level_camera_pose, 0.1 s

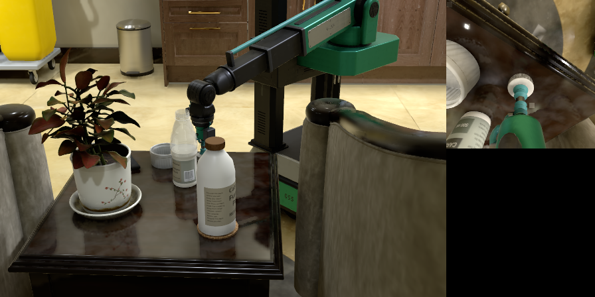R -71 715 1522, 0 100 0, 75 0 66, 40. Camera 1202, -1 42 91, 100 2 0
R482679630500600500575500566040

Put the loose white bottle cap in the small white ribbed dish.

R482681630
